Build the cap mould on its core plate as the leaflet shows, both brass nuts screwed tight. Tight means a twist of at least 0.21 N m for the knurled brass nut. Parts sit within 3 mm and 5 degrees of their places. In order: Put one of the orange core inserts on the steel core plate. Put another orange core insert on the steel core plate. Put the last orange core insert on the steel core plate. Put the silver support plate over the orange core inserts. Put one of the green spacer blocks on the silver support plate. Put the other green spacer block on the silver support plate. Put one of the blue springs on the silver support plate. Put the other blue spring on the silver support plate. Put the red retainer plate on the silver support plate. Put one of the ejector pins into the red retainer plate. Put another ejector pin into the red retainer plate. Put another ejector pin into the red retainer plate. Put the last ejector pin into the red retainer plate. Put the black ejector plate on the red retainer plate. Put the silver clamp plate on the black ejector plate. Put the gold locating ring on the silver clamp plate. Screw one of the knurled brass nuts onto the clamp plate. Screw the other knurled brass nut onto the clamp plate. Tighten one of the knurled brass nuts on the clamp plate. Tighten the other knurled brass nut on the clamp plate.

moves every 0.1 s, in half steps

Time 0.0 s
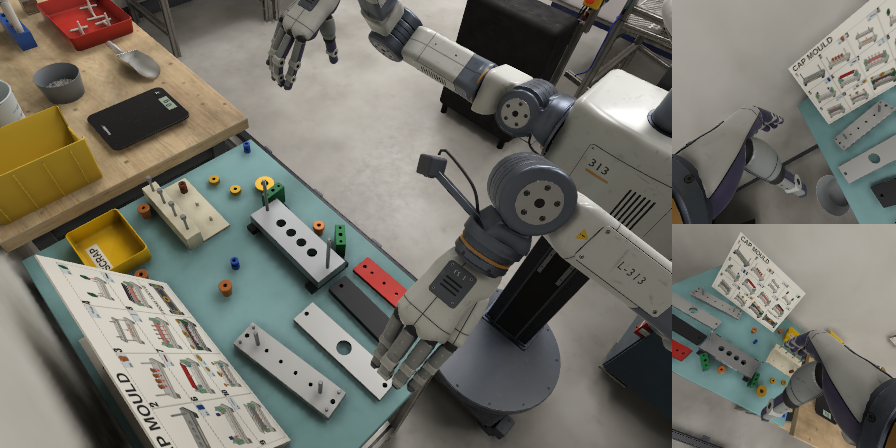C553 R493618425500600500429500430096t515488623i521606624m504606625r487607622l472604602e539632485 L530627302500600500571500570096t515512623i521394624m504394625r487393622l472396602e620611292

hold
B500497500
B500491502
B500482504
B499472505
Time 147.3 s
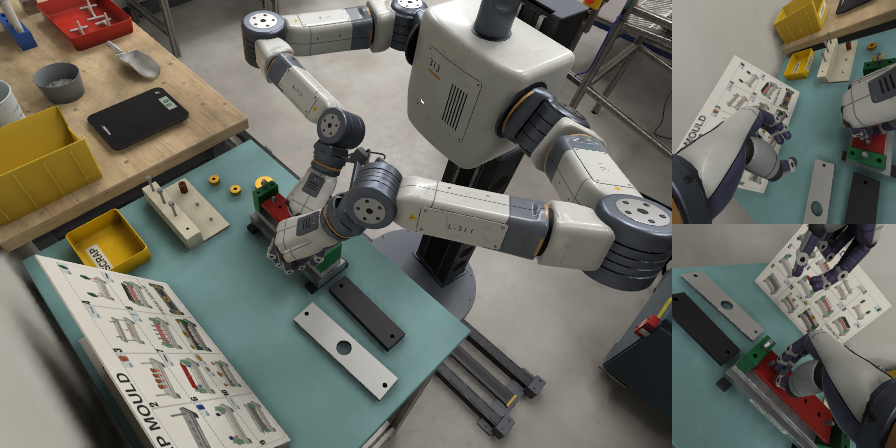C553 R497685382497600496447495415003t515537624i524553625m507556625r490543556l478542551e466635476 L493660349500600500600500497028t515475624i523431626m506432626r490460566l478461560e597610327

Rt500506498i499498499m500496498
Rt500501500i500499500m500499500
Rt500498500i500502500m500502500
Rt500496500i500504500m500504500
Rt500490500i500512501m500509500r500499502l500499501
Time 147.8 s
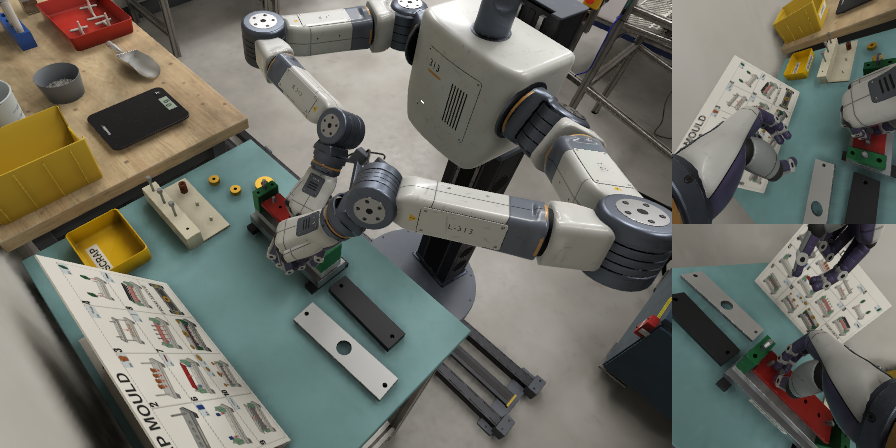C553 R497685382497600496447495415006t515536624i524556625m507558625r490543556l478542551e466635476 L493661349500600500600500497028t515475624i523431626m506432626r490460566l478461560e597610327

Rt500482500i501519500m500516500l500498504
Rt500481500i500517499m500513500r500498506l501497504
Rt500484500i499514498m500506500r500499504l501498505
Rt500493500i499504499l500500503
Rt500503500i500498500r500500502l500500503
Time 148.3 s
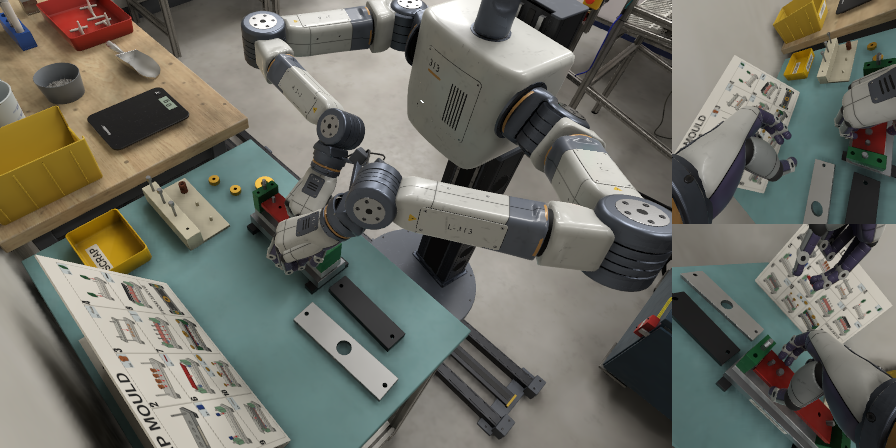C553 R497686382497600496447495415044t515515624i523577624m507572625r490541562l478539556e466635476 L492661349500600500600500497028t515475624i523431626m506432626r490460566l478461560e597610327

Rt500507500i500495501r500500502l500500503
Ri500496501m500499500
Rr500500502
Rt500502500m500498500r500499502
Rt500506499i500498499m500497499r500499500l501500499
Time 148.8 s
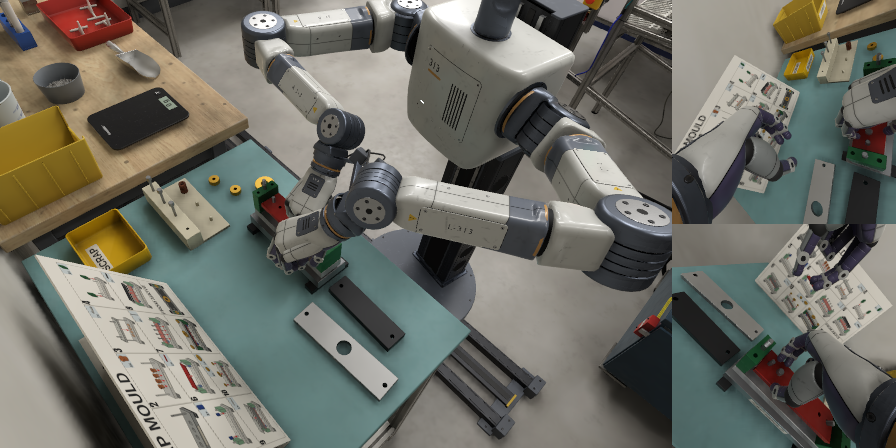C553 R497686382497600496447495415034t515522624i523572625m507570625r490540565l478539559e466635476 L492661349500600500600500497028t515475624i523431626m506432626r490460566l478461560e597610327

Rt500501500i500499500m500501500r500500501l501500501
R498492500r500500501
R496478501t500498501l500500501
R484468503i500501500
R461466510e492474530
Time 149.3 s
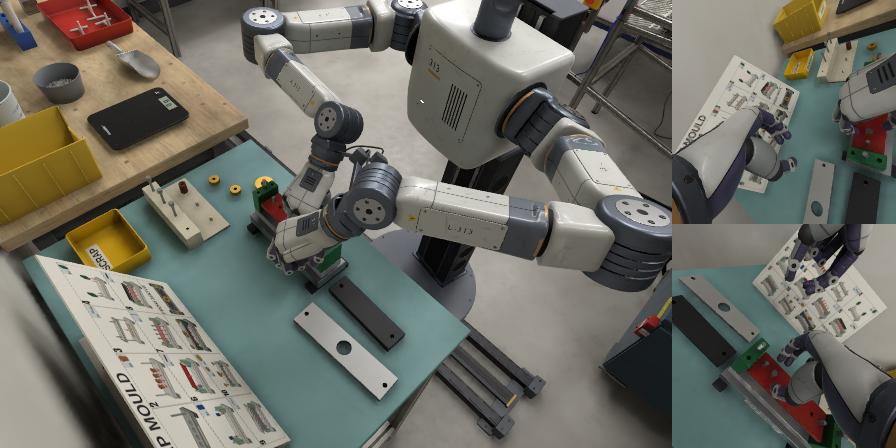C553 R494681382497600496447495415035t515522625i524571625m507572625r490540566l479539560e465633477 L492661349500600500600500497028t515475624i523431626m506432626r490460566l478461560e597610327

R432474516
R405486524502500500500
R390496529
R382500531502500498500
R384502530
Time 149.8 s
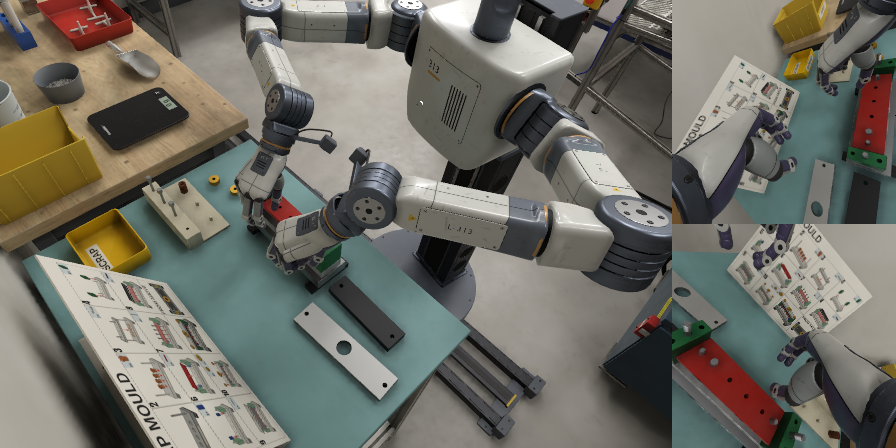C553 R469679389498600497447497415035t515522625i524572625m507572625r490540566l479539560e462632491 L492660349500600500600500497028t515475624i523431626m506432626r490460566l478461560e597610327

R383500528502500500500e496500548
R384500530502500500500e497496537
R383498528502500500500
R384500530
R384502530502500500500
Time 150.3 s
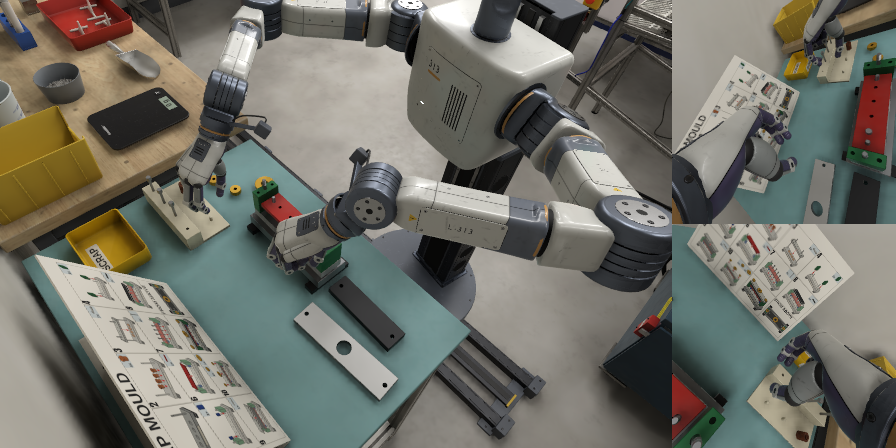C553 R440679397499600499447498415035t515522625i524572625m507572625r490540566l479539560e462633501 L492661349500600500600500497028t515475624i523431626m506432626r490460566l478461560e597610327

R390502529
R399502525502500500500
R415508522
R438516515
R463524510e499506496
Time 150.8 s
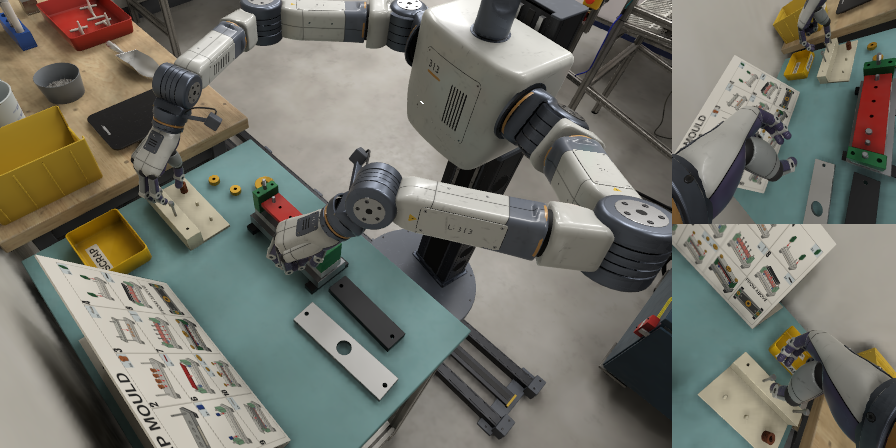C553 R418681403500600500448500415035t515522625i524572625m507572625r490540566l479539560e462636500 L492661349500600500600500497028t515475624i523431626m506432626r490460566l478461560e597610327

R482528504
R494522501
R500514500
hold
hold
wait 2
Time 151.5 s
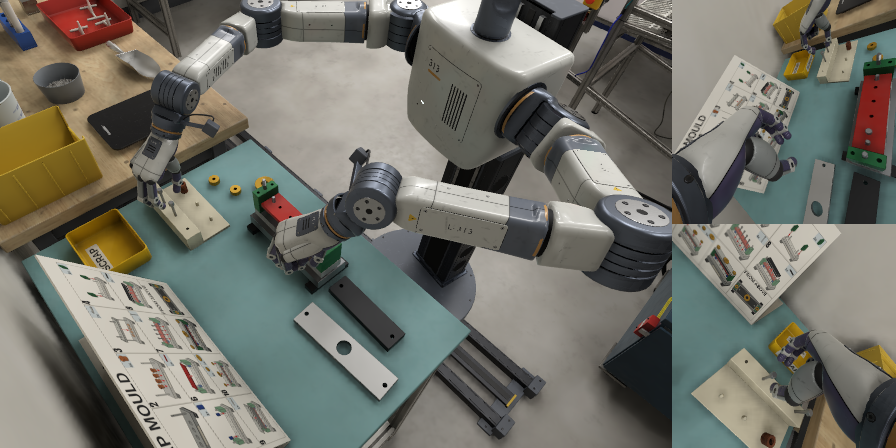C553 R417685403500600500447500415035t515522625i524572625m507572625r490540566l479539560e462637500 L492661349500600500600500497028t515475624i523431626m506432626r490460566l478461560e597610327

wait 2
R500508500t500506500i500495500m500495500
R502518500
R502524500t500506500i500495500m500495500
R500520500t500506500i500495500m500495500
R500516500t500505500i500495500m500495500
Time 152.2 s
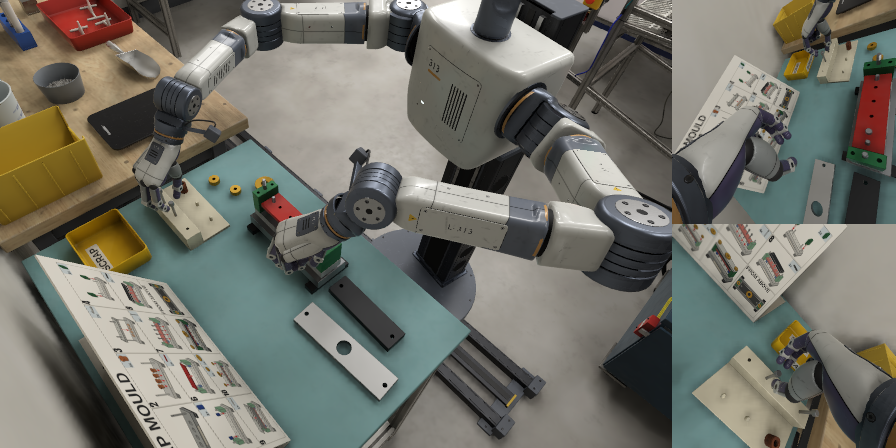C553 R417689403500600500447500415022t515529625i524566625m507566625r490540566l479539560e462639500 L492661349500600500600500497028t515475624i523431626m506432626r490460566l478461560e597610327

R500512500500500498500t500505500i500495500m500495500
Rt500505500i500495500m500495500
Rt500505500i500495500m500495500
Rt500506500i500495500m500495500
Rt500506500i500495500m500495500
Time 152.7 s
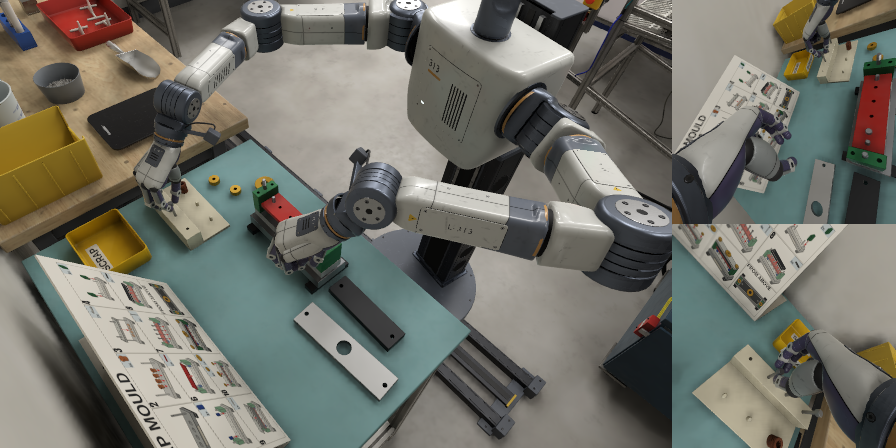C553 R417690403501600500447500415007t515536625i524558626m507558626r490540566l479539560e462640500 L492661349500600500600500497028t515475624i523431626m506432626r490460566l478461560e597610327

Rt500501500i500494500m500494500
Rt500505498i500498499m500498499
Rt500510496i499497498m499497497r500500498l500500498
Rt501516495i499497498m499496497r500500497l501500497
Rt501513495m499495497
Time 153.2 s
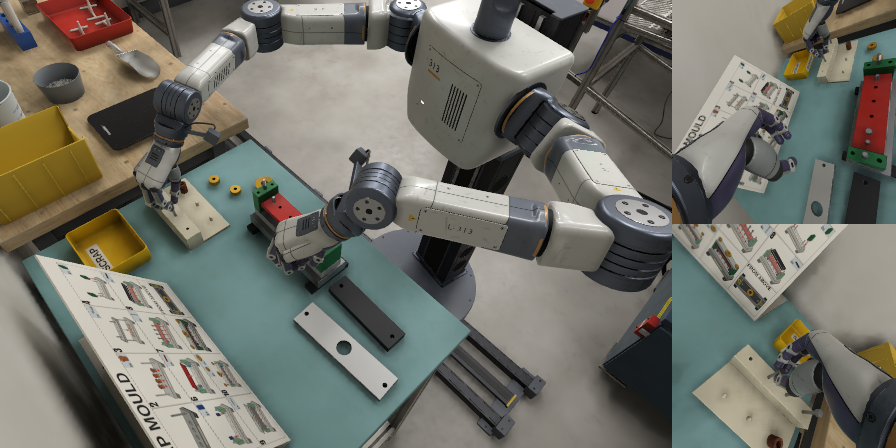C553 R417690403501600500447500415004t515538625i524556625m506556625r490540564l479539558e462640500 L492661349500600500600500497028t515475624i523431626m506432626r490460566l478461560e597610327

Rt501512496i499495498r500500497l501501497
Rm500495498r500500497
R500500498i498494498l500500498
Rr500500497l500500498
R500498498
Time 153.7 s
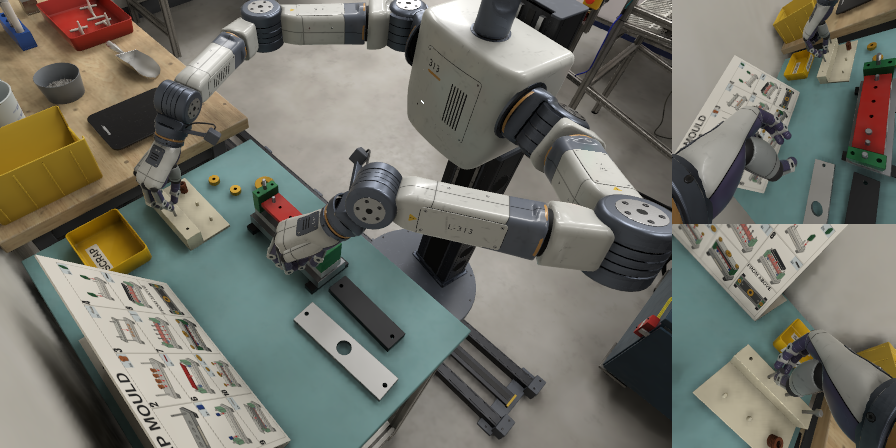C553 R417690403501600500447500415003t515538624i524556625m506556625r491540560l479540554e462640500 L492661349500600500600500497028t515475624i523431626m506432626r490460566l478461560e597610327

R500486500r500501497l500501498
R500472500
R500454500
R502444500r499501499l500501498
R510424498
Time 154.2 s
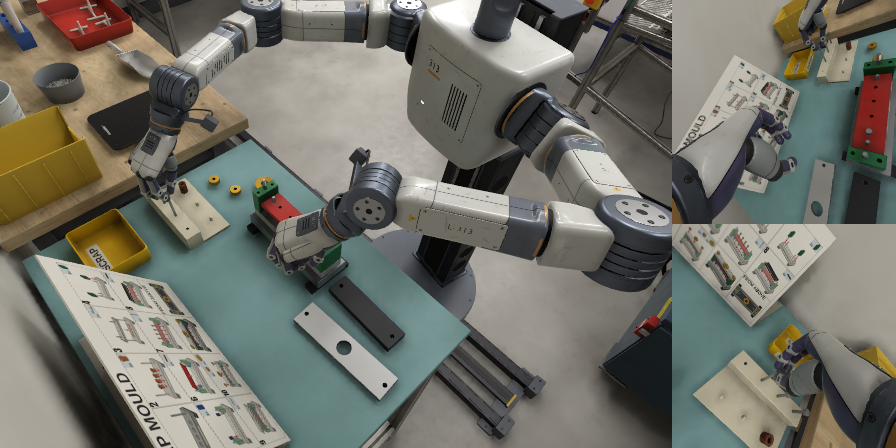C553 R418680403501600500447500415003t515538624i524557626m506556625r490541557l478541552e462636500 L492661349500600500600500497028t515475624i523431626m506432626r490460566l478461560e597610327

R525416495e500458498
R553420489r500501499e501456504
R582436483e504456507
R602462481e503468504
R610476477e502480502
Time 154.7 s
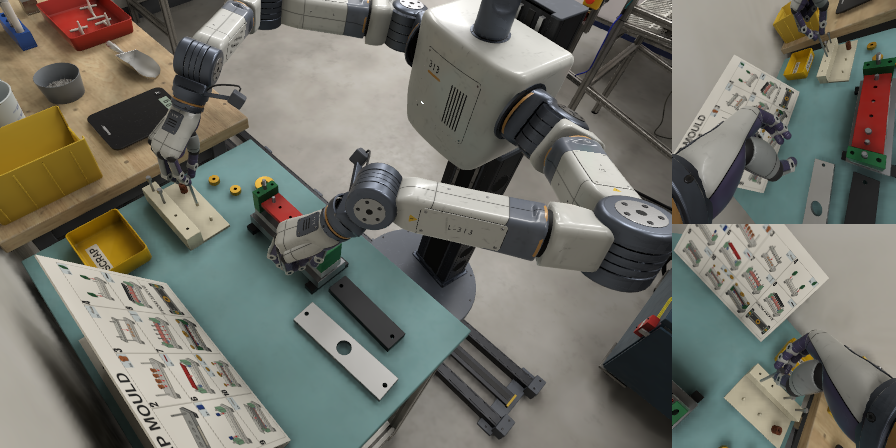C553 R435664399500600500447500415003t515538624i524557626m506556625r490542556l478541551e462627501 L493661349500600500600500497028t515475624i523431626m506432626r490460566l478461560e597610327

R612486477e501486496
R614494479e503484483
R612498479
R614500477
R614500477
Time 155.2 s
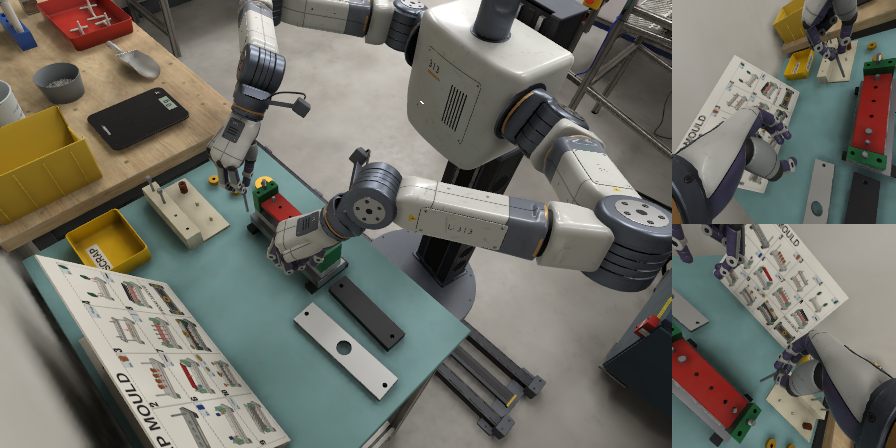C553 R464663393500600500447500415003t515538624i524557626m506556625r490542556l478541551e463623498 L492661349500600500600500497028t515475624i523431626m506432626r490460566l478461560e597610327

R612500477
R602500479
R590500481
R569500486e509482463
R551502491
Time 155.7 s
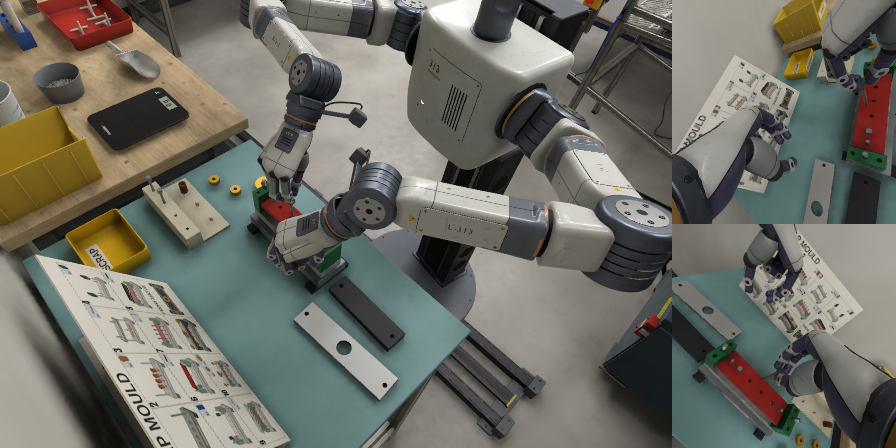C553 R487663388500600500447500415003t515538624i524557626m506556625r490542556l478541551e464620487 L492660349500600500600500497028t515475624i523431626m506432626r490460566l478461560e597610327

R534508495
R518514496
hold
R500504500
hold
hold
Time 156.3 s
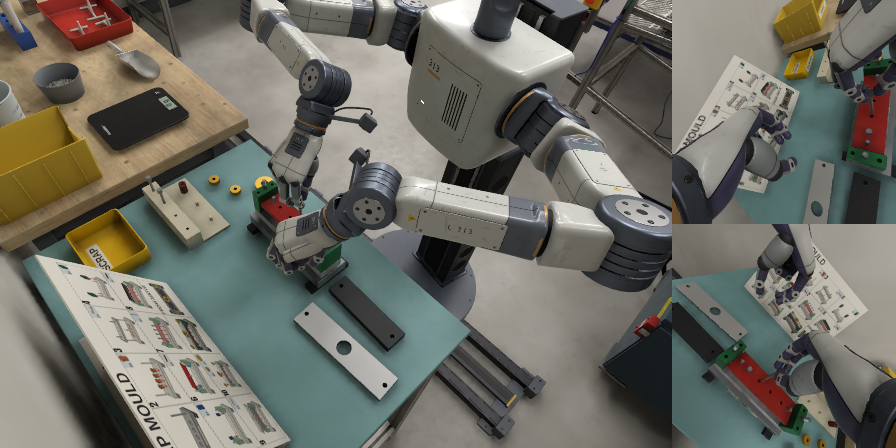C553 R490665388500600500447500415003t515538624i524557626m506556625r490542556l478541551e465620484 L492661349500600500600500497028t515475624i523431626m506432626r490460566l478461560e597610327

hold
hold
Ri499493497m500496498r500501500
hold
hold
R500502502496500503500
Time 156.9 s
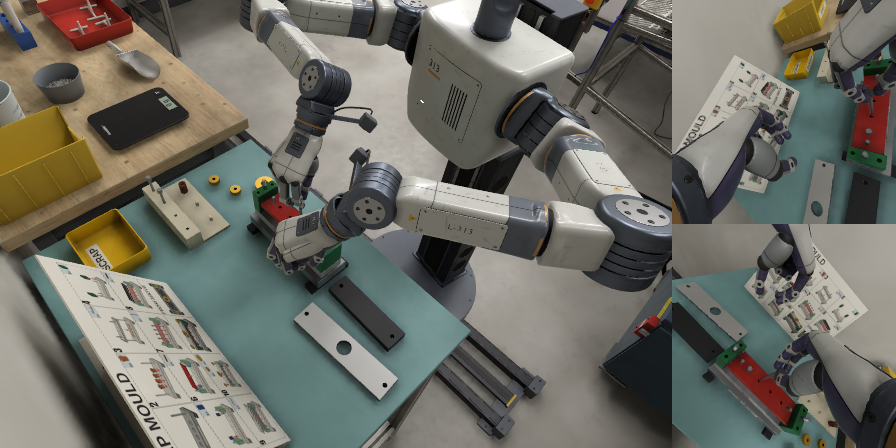C553 R490665388500600500447500415002t515538624i524556625m506556625r490543556l478541551e465620484 L492661349500600500600500497028t515475624i523431626m506432626r490460566l478461560e597610327

R501506504495500503500
R503506504492500502500
R503506504494500501500
R500506502
R500508502
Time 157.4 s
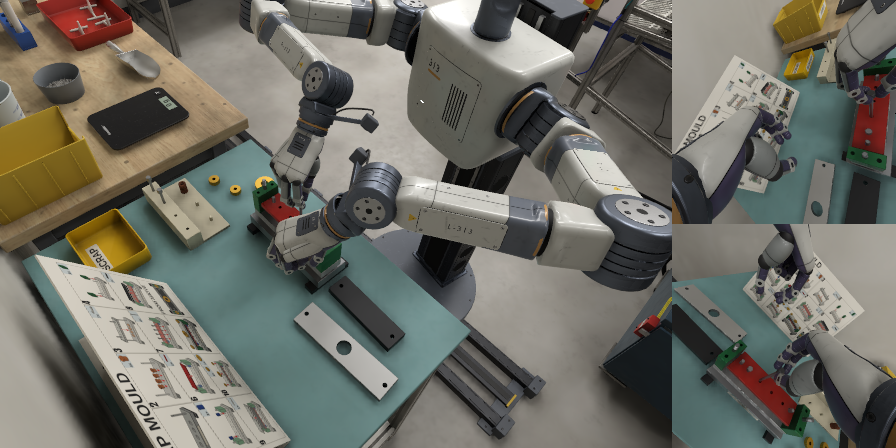C553 R490667389499600495447495415002t515538624i524556625m506556625r490543556l478541551e464621486 L492661349500600500600500497028t515475624i523431626m506432626r490460566l478461560e597610327

R500508500
R500508500
hold
R500506500500500500500
hold
hold
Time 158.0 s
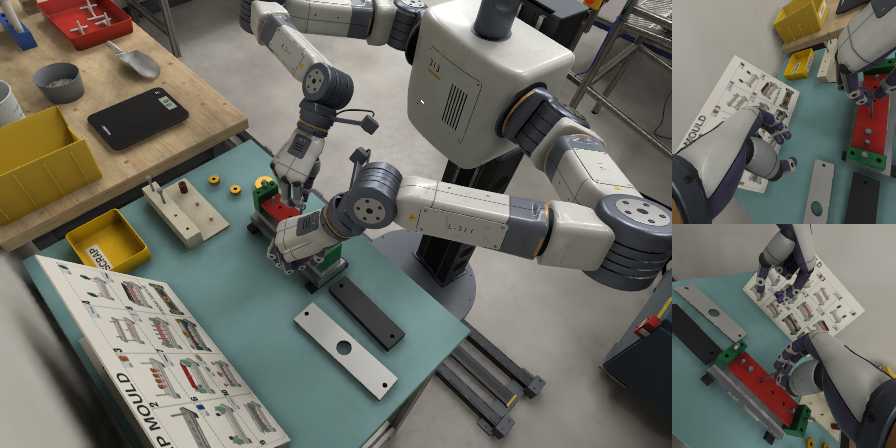C553 R490667388498600495447495415002t515538624i524556625m506556625r490543556l478541551e464622486 L493660349500600500600500497028t515475624i523431626m506432626r490460566l478461560e597610327

hold
R500502500
R500498500
R500494500
R500492500
R500492500
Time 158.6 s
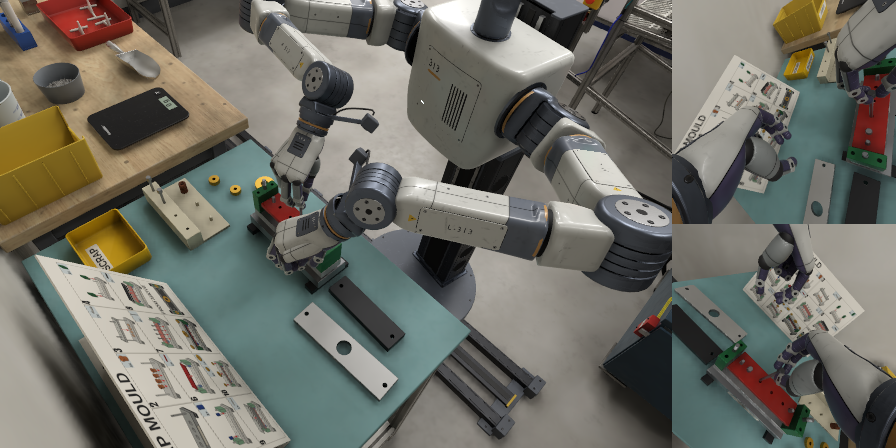C553 R490666389499600495447495415002t515538624i524556625m506556625r490543556l478541551e464621486 L492661349500600500600500497028t515475624i523431626m506432626r490460566l478461560e597610327

hold
hold
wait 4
R500502500502500502500
R500504500505500503500
R500504500505500503500
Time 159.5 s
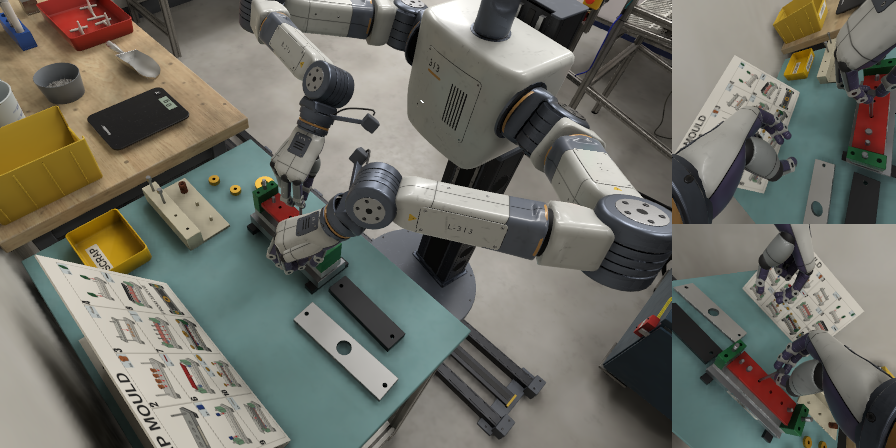C553 R490666389498600497447496415002t515538624i524556625m506556625r490543556l478541551e465621485 L492661349500600500600500497028t515475624i523431626m506432626r490460566l478461560e597610327

R502506498
R500508500
R500508500
R498506500
R500502500
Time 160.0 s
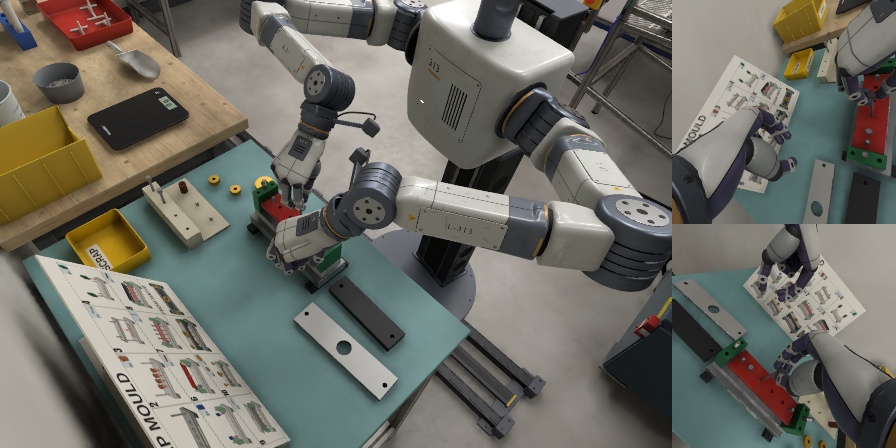C553 R490668389497600498447496415002t515538624i524556625m506556625r490543556l478541551e465621485 L492661349500600500600500497028t515475624i523431626m506432626r490460566l478461560e597610327

hold
hold
R500514500
R500528500
R500534500
R500530500
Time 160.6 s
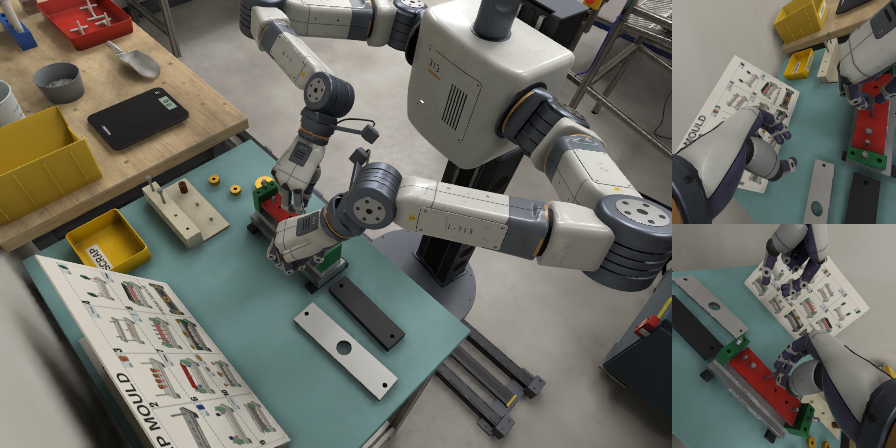C553 R490672389497600498447496415002t515538624i524556625m506556625r490543556l478541551e464624484 L492661349500600500600500497028t515475624i523431626m506432626r490460566l478461560e597610327

R500524500
R500518502e500502500
R500514502
R500510500
R500514500
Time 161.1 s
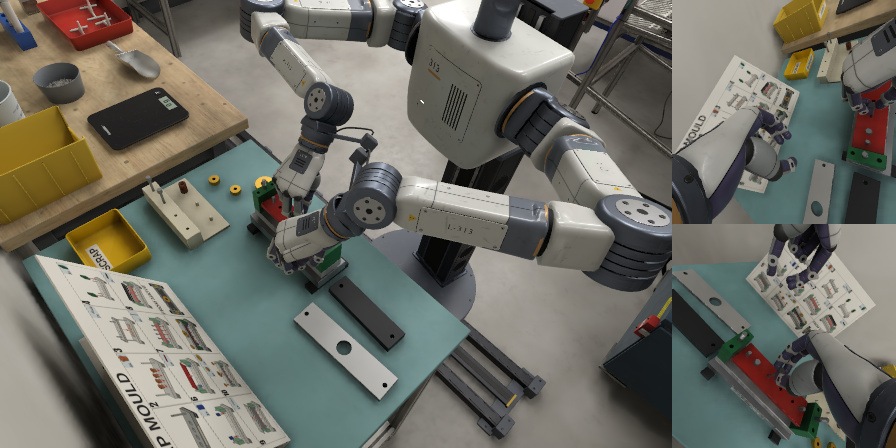C553 R490677389497600498447496415002t515538624i524556625m506556625r490543556l478541551e464625484 L492661349500600500600500497028t515475624i523431626m506432626r490460566l478461560e597610327

R500518500
R500524500
R500528500
R500528500t502511497i498493498
R500522500
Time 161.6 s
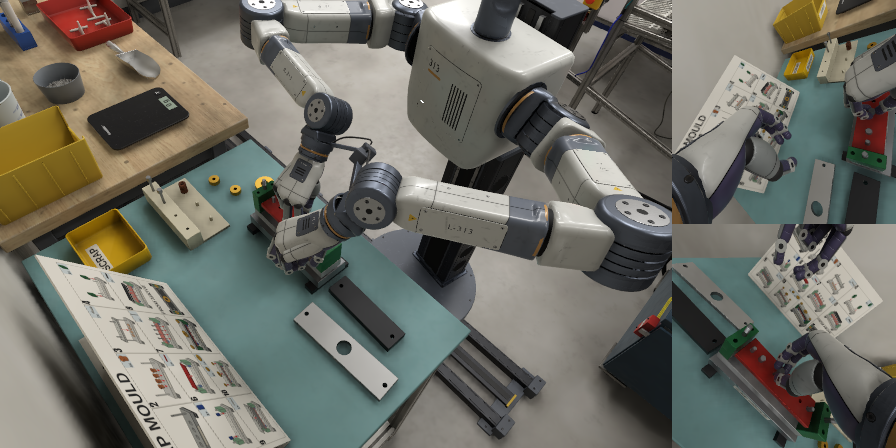C553 R490683389497600498447496415003t515538624i524556625m506556625r490543556l478541551e464629484 L492661349500600500600500497028t515475624i523431626m506432626r490460566l478461560e597610327

R500516500
R500512500
R500508500
hold
hold
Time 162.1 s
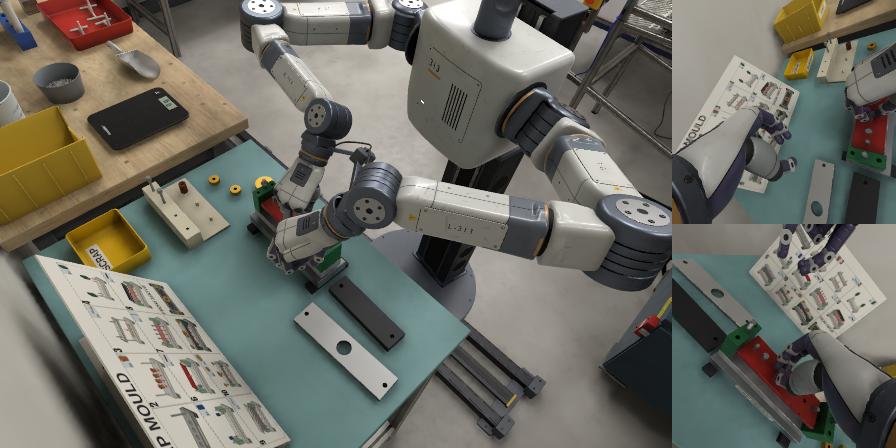C553 R490685389497600497447496415003t515538625i524556625m506556625r490543556l478541551e464631484 L493660349500600500600500497028t515475624i523431626m506432626r490460566l478461560e597610327

Rt502509497i498494498m500497499
Rt501503499i499498499m500499499
Rt500499500i500501500m500501500
Rt500497500i500503500m500503500
Rt500495500i500505500m500505500
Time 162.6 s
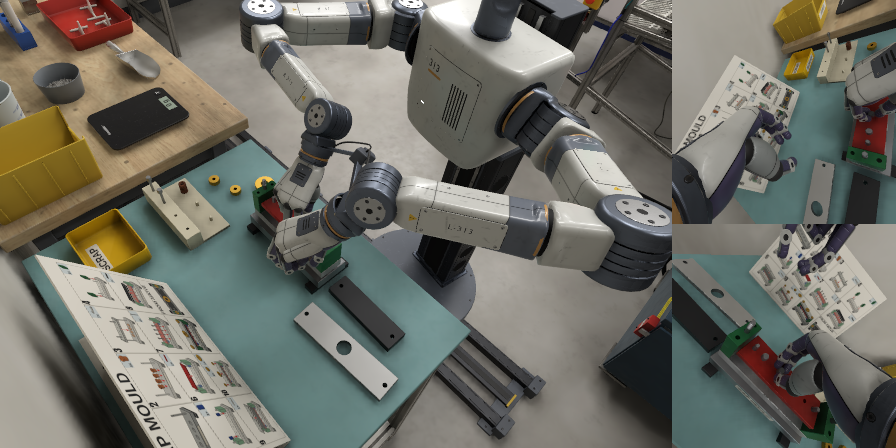C553 R490685389497600497447496415005t515537625i524558626m506558625r490543556l478541551e464631484 L492661349500600500600500497028t515475624i523431626m506432626r490460566l478461560e597610327

Rt500482500i501516500m500515500r500498503l500500503
Rt500480499i500514499m500515500r500497504l500499503
Rt500481499i500509500m500509500r500498507l501498506
Rt499488499m500502500l500499504
Rt500501500i500499500r500500504l500500503
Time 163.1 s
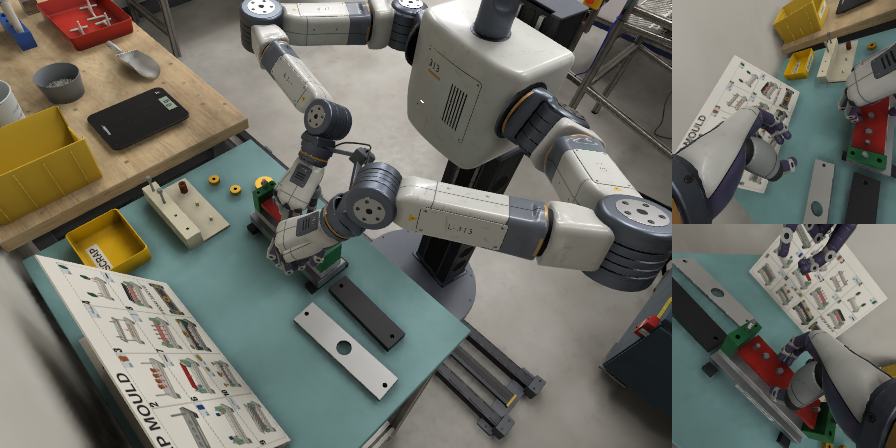C553 R490686389497600498447496415041t515516624i524572625m506572625r490540563l479540556e464631484 L492661349500600500600500497028t515475624i523431626m506432626r490460566l478461560e597610327

R500498500t500506501l500500502
R498486500r500500502
R494472501r500500502
R475464507l500500501
R454468514
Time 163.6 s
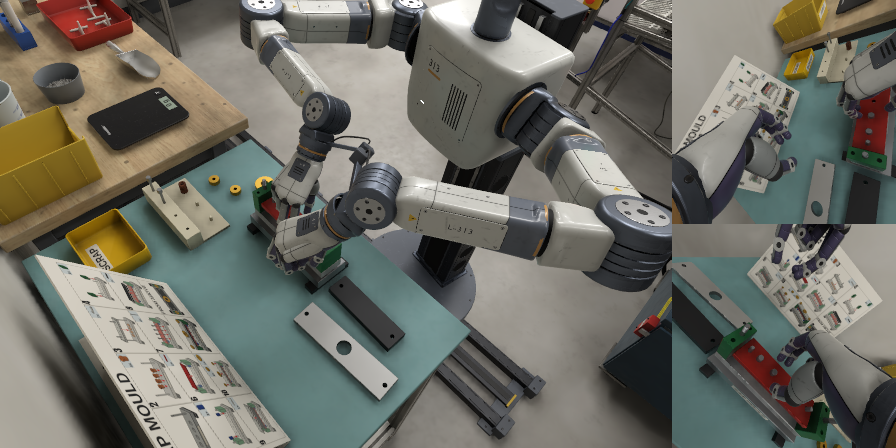C553 R488681389497600498447496415035t515522624i524571625m506572625r490540566l478540558e463629486 L493661349500600500600500497028t515475624i523431626m506432626r490460566l478461560e597610327

R427478521e494484550
R409490525l501499501
R395496528502502498500
R392500528
R392500530
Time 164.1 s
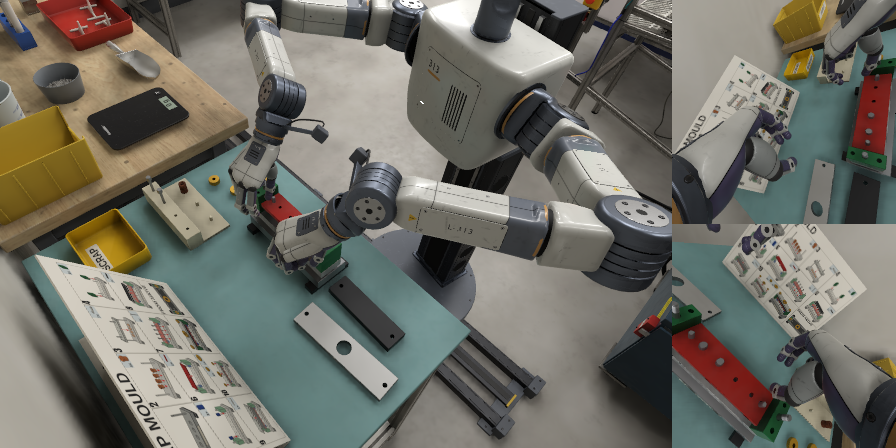C553 R469678395498600498447497415035t515522625i524571625m506572625r490540566l479539560e462628499 L492660349500600500600500497028t515475624i523431626m506432626r490460566l478461560e597610327

R392500530
R392500530500500500500e501500533
R394500530e501500524
R394498530502500500500
R392500528
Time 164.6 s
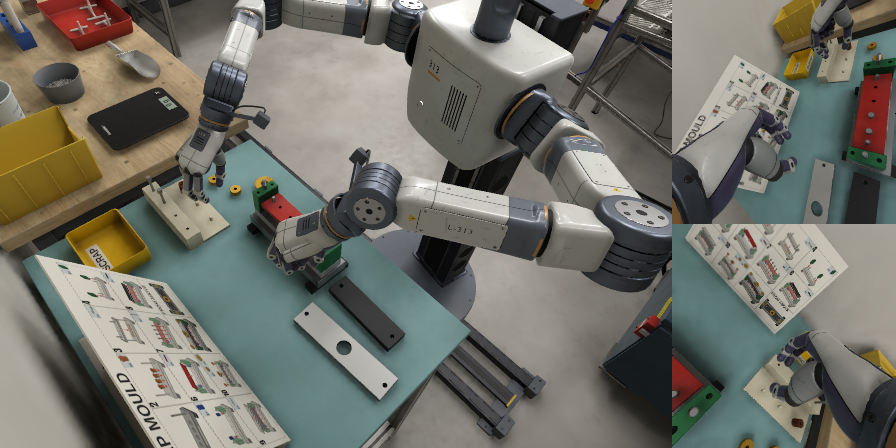C553 R439678404499600499447499415035t515522625i524571625m506572625r490540566l479539560e462630508 L493661349500600500600500497028t515475624i523431626m506432626r490460566l478461560e597610327

R392500528
R392502530500500500500
R408502527
R419508523500500500500
R442516514
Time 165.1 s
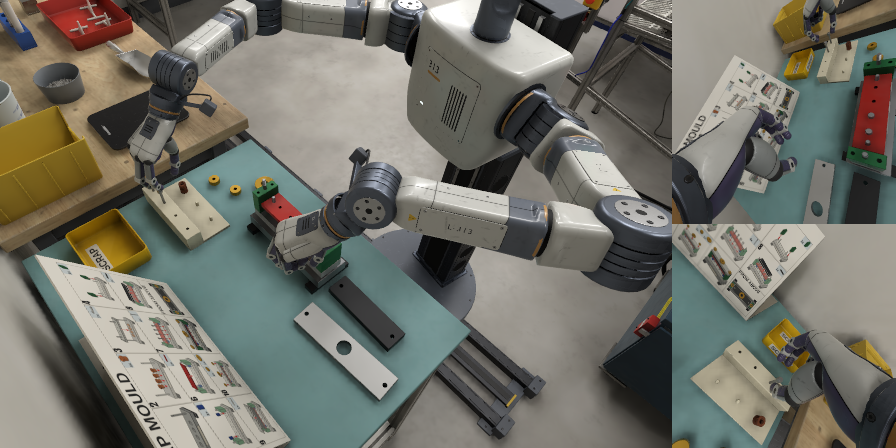C553 R414679411500600499447499415035t515522625i524571625m506572625r490540566l479539560e462633506 L492661349500600500600500497028t515475624i523431626m506432626r490460566l478461560e597610327

R461524510
R482528504e498508492
R492524502e500504498
R500516500
hold
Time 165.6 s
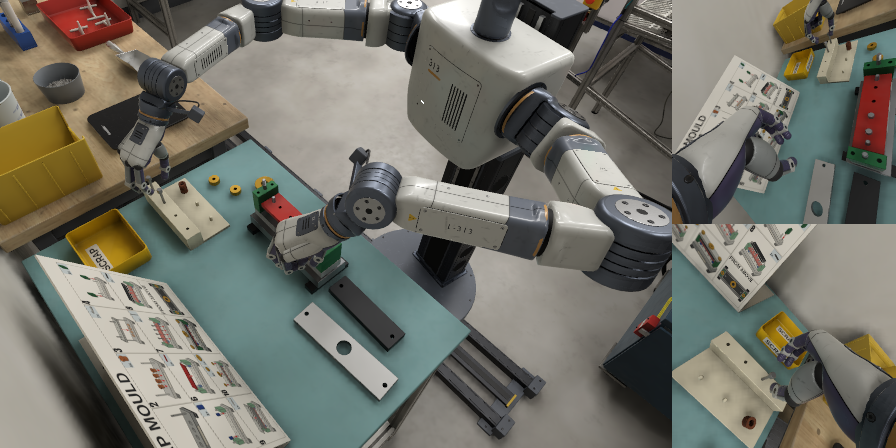C553 R408684412500600500447499415035t515522625i524571625m506572625r490540566l479539560e462635505 L492661349500600500600500497028t515475624i523431626m506432626r490460566l478461560e597610327

hold
hold
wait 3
R500510500t500505500i500496500m500495500
R500518500502500498500
R500524500t500505500i500496500m500495500
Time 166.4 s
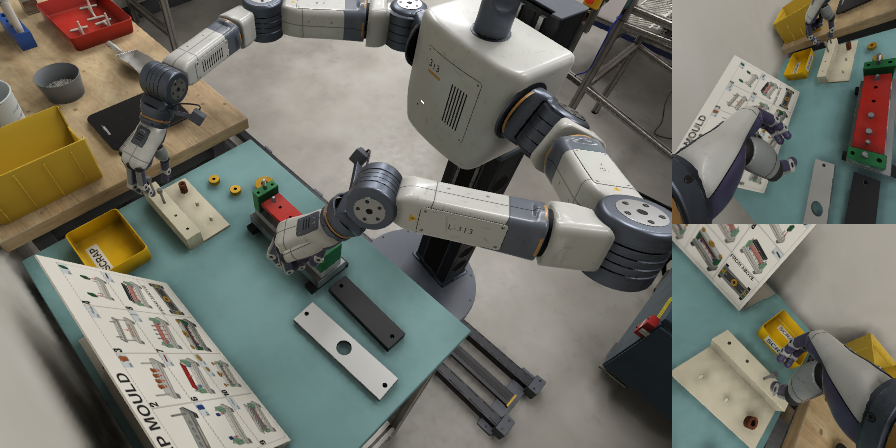C553 R409686413500600500447500415028t515525625i524569625m506568625r490540566l479539560e462636505 L493661349500600500600500497028t515475624i523431626m506432626r490460566l478461560e597610327

R500518500t500505500i500496500m500495500
R500516500t500505500i500496500m500495500
R500512500t499505500i500496500m500495500
R500508500t499504500i500496500m500495500
Rt500505500i500496500m500495500
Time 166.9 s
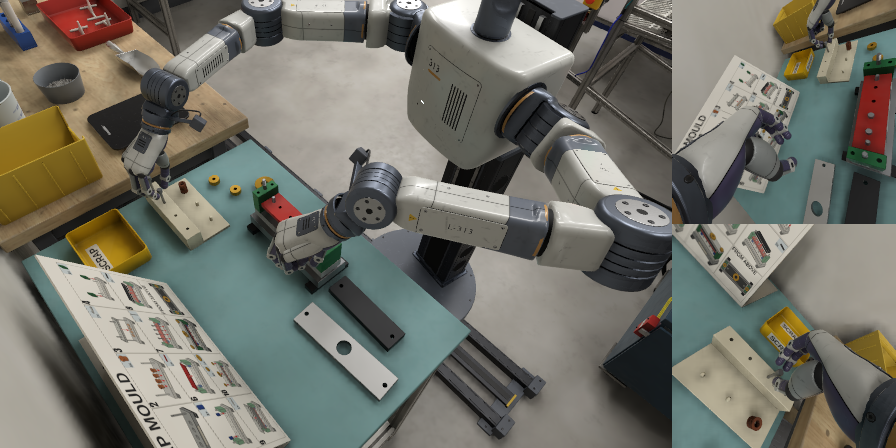C553 R408690412500600500447500415015t515532625i524563625m506561625r490540566l479539560e462638504 L492661349500600500600500497028t515475624i523431626m506432626r490460566l478461560e597610327

Rt500505500i500496500m500495500
Rt500505500i500495500m500495500
Rt500505500i500495500m500495500
Ri500495500m500495500
Rt500503499i499499500m500499500
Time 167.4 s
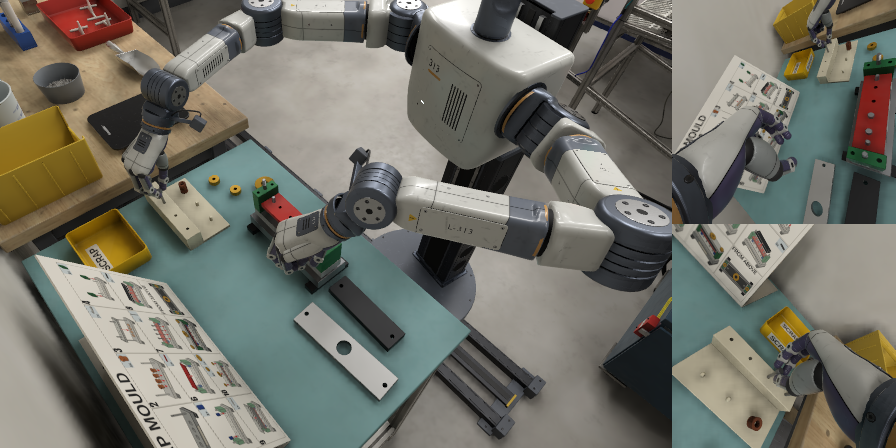C553 R409690412500600500447500415005t515536625i524558626m506555626r490540566l479539560e462638504 L492661349500600500600500497028t515475624i523431626m506432626r490460566l478461560e597610327

Rt501508497i499498498m500498498r500500499l500500499
Rt501512496i498496498m500497498r500500497l500500497
Rt501512495i499494497m500495497l501500497
Rt501511496i498493498r500500497
Rr500500497l501501497
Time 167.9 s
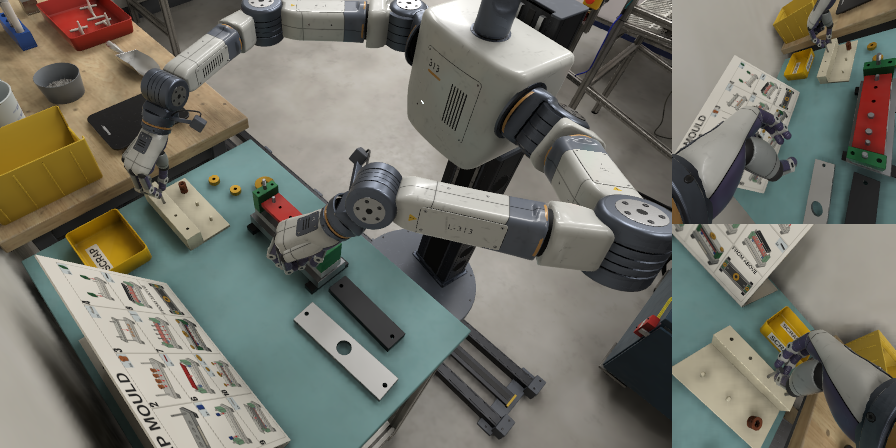C553 R409690413500600500447500415002t515539624i524558625m506553624r490540563l479539557e462638504 L492661349500600500600500497028t515475624i523431626m506432626r490460566l478461560e597610327

Rm500497499
R500496500i499492498m500498499r500500497
R500486500r500500497l500500498
R500472500
R500454500r500501497l500500498
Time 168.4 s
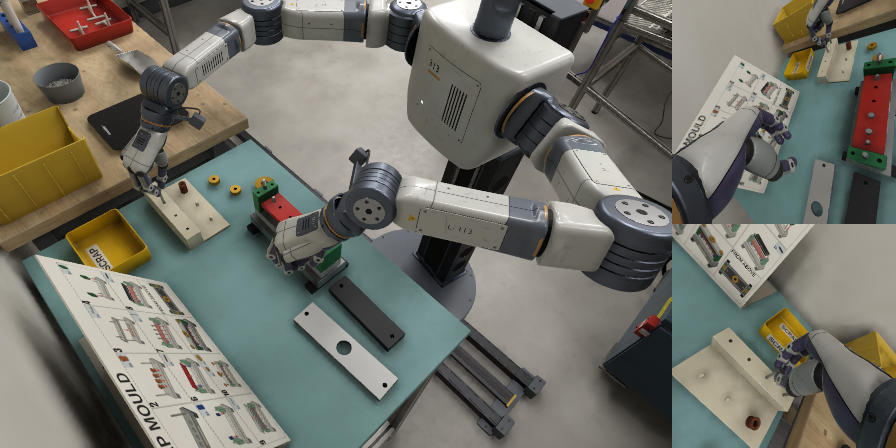C553 R408688412500600500447500415002t515539624i525558626m506553624r491540559l479540553e462637504 L492661349500600500600500497028t515475624i523431626m506432626r490460566l478461560e597610327

R502440500
R514422497e500462502
R529414492r499501499l500501499e504454507
R558420486
R586440480
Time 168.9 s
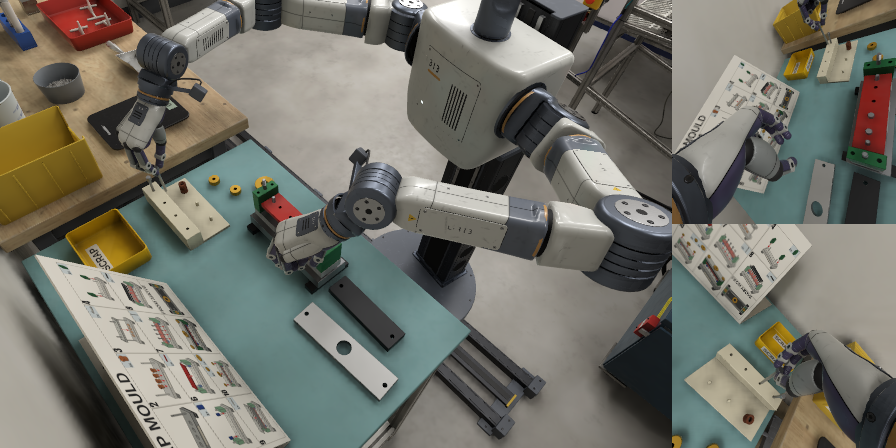C553 R414669411500600500447500415001t515539624i525558626m506552624r490541557l479541552e462628506 L492661349500600500600500497028t515475624i523431626m506432626r490460566l478461560e597610327

R605462476i498492497r500501499l500501499
R613478475
R613492475e503480504
R613496475e503480493
R617498474e503478483
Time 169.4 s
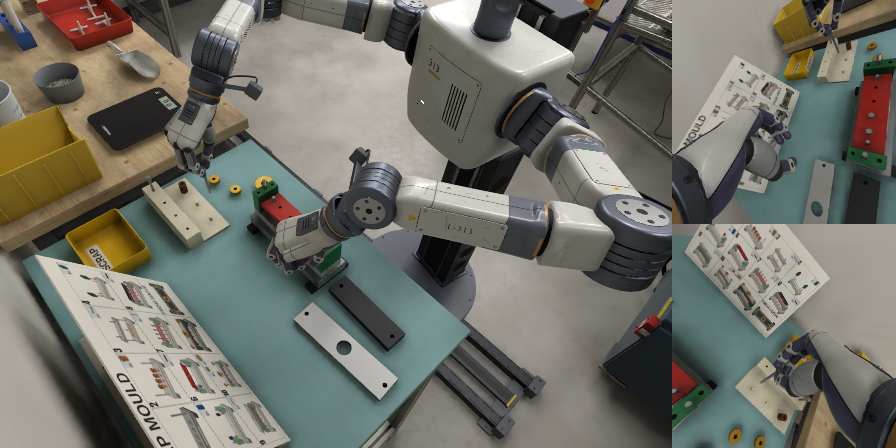C553 R442663404500600500447500415001t515539624i525558626m506552624r490542556l478542551e463622508 L492661349500600500600500497028t515475624i523431626m506432626r490460566l478461560e597610327

R615500474
R617500472
R613500473
R605500474
R592500479
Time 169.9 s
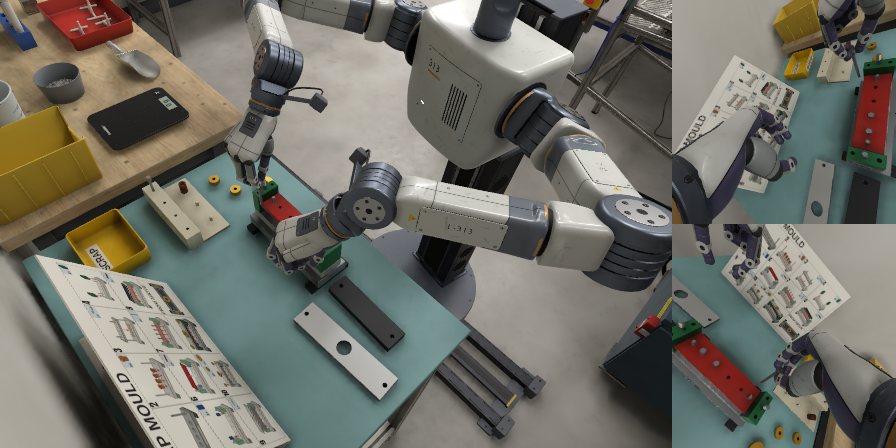C553 R471663397500600500447500415001t515539624i525558626m506552624r490542556l478542551e463619499 L492661349500600500600500497028t515475624i523431626m506432626r490460566l478461560e597610327

R572500485
R555500489e506484470
R535506491m500499500r500501500
R518514496
R506514499
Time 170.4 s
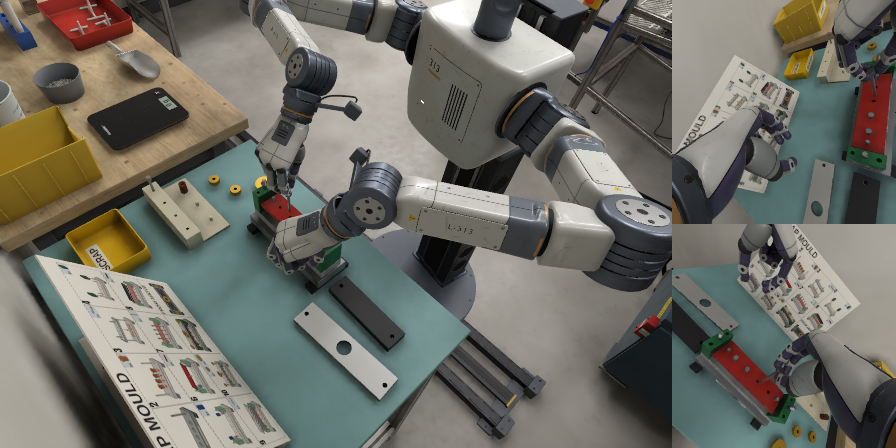C553 R484664394500600500447500415002t515539624i525558626m506553625r490543556l478542551e464616493 L493661349500600500600500497028t515475624i523431626m506432626r490460566l478461560e597610327

R500506500
hold
hold
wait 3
R499502504494500501500
R501504506488500502500
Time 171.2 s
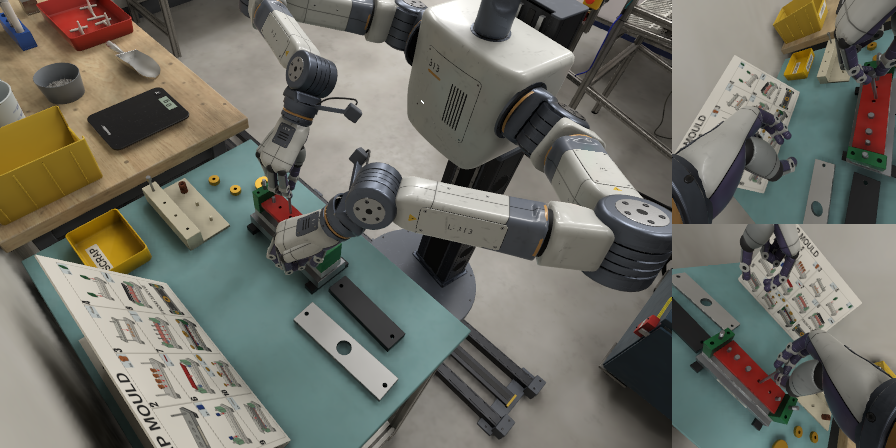C553 R484665394500600499447499415002t515539624i525558626m506553625r490543556l478542551e464617494 L492661349500600500600500497028t515475624i523431626m506432626r490460566l478461560e597610327

R502506508484500503500
R502506508486500501500
R501506506492500500500
R500508502t501510497i498491496
R500508500
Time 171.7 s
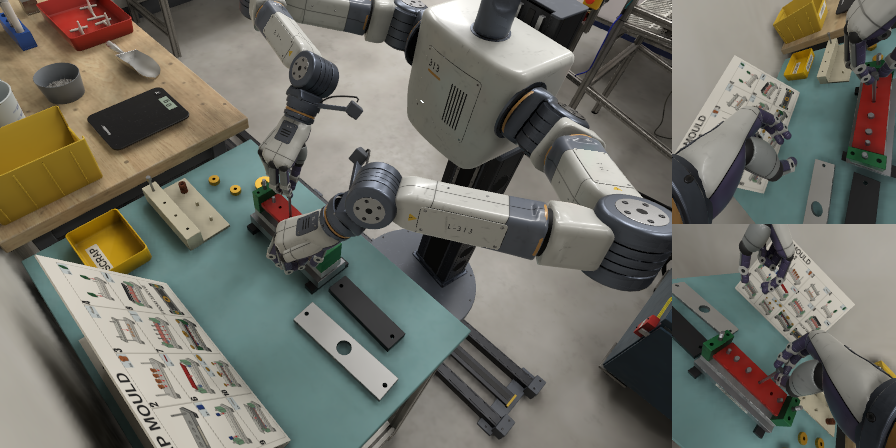C553 R484667396499599490447491416001t515539624i525558626m506553625r490543556l478542551e463620498 L492661349500600500600500497028t515475624i523431626m506432626r490460566l478461560e597610327

R500508500
R500504500
hold
hold
hold
R500514500
